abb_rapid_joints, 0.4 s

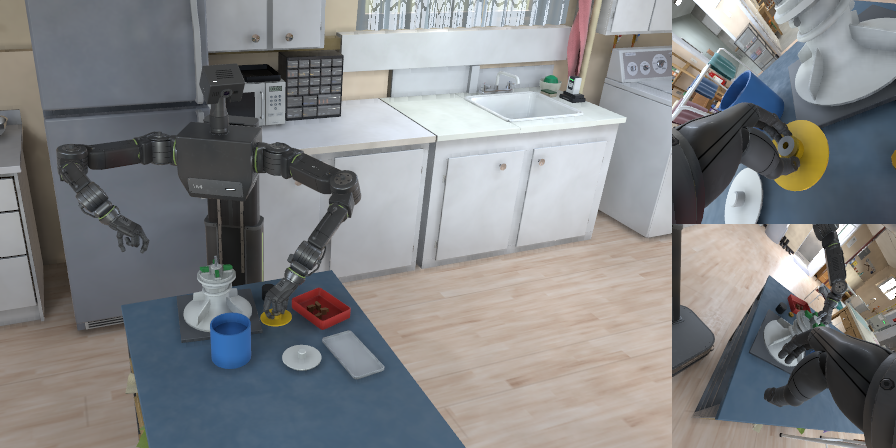R joints 97 48 -97 91 127 -70 -64, 505 -149 203, 0 0 -100, -18 98 0, 44, tips 13 11 105, 20 68 105, 6 68 105, -8 33 56, -18 33 50. L joints 89 61 -112 84 118 -36 -42, 562 308 64, 0 0 -100, -66 75 0, 25, tips 13 -21 104, 20 -59 106, 5 -58 105, -8 -33 53, -18 -33 48. Torso joints 764. Base. Camera 2196 638 1202, -89 -9 -45, -12 99 4
T_ROB_R: MoveAbsJ [96.8,47.8,-96.6,90.6,127.2,-69.7,-64.1], vmax, fine, tool0;
T_ROB_R: g_MoveTo 44.0;
T_ROB_R: Set_thumb [12.6,11.1,104.7];
T_ROB_R: Set_index [19.8,67.5,105.1];
T_ROB_R: Set_middle [5.8,68.0,105.4];
T_ROB_R: Set_ring [-8.4,33.4,55.7];
T_ROB_R: Set_little [-18.0,32.8,49.8];
T_ROB_L: MoveAbsJ [89.4,61.1,-111.6,84.2,117.7,-36.3,-42.2], vmax, fine, tool0;
T_ROB_L: g_MoveTo 24.7;
T_ROB_L: Set_thumb [12.7,-20.9,103.9];
T_ROB_L: Set_index [20.1,-58.6,105.5];
T_ROB_L: Set_middle [5.0,-57.8,105.0];
T_ROB_L: Set_ring [-8.0,-33.4,52.9];
T_ROB_L: Set_little [-17.7,-32.9,47.6];
Set_torso [763.5];
Set_base [0.0,0.0,0.0];

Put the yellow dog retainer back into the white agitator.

T_ROB_R: g_MoveTo 43.8;
T_ROB_R: Set_thumb [12.6,11.5,104.6];
T_ROB_R: Set_index [19.8,67.6,105.1];
T_ROB_R: Set_ring [-8.4,33.3,55.7];
T_ROB_R: Set_little [-17.9,32.9,49.5];
T_ROB_L: MoveAbsJ [110.7,60.9,-116.3,100.4,105.3,-43.9,-12.5], vmax, fine, tool0;
T_ROB_L: g_MoveTo 9.9;
T_ROB_L: Set_thumb [14.2,-36.7,99.5];
T_ROB_L: Set_index [18.9,-47.5,102.4];
T_ROB_L: Set_middle [4.9,-48.8,102.0];
T_ROB_L: Set_ring [-8.0,-33.3,49.6];
T_ROB_L: Set_little [-17.4,-32.9,45.0];
